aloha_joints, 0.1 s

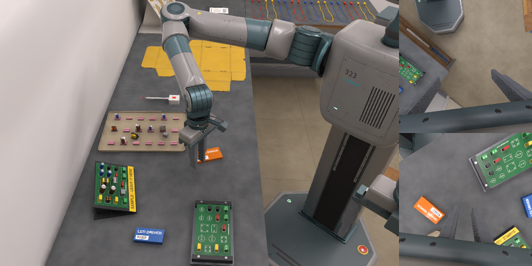R joints 104 63 -114 127 -93 76 -32, 473 -335 130, 1 0 -100, 100 7 1, 30. L joints 115 43 -95 105 111 -97 63, 559 226 362, 0 0 -100, 0 100 0, 128. Torso joints 697. Base. Camera 1044 204 992, -53 -50 -68, -69 73 1
[2.007, 0.753, -1.657, 1.840, 1.934, -1.690, 1.095, 1.00, 1.807, 1.107, -1.997, 2.210, -1.623, 1.330, -0.555, 0.23, 0.697, 0.000, 0.000, 0.000]

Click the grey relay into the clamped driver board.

[2.011, 0.751, -1.656, 1.836, 1.937, -1.694, 1.095, 1.00, 1.854, 1.305, -2.034, 2.203, -1.629, 1.377, -0.381, 0.23, 0.694, 0.000, 0.000, 0.000]
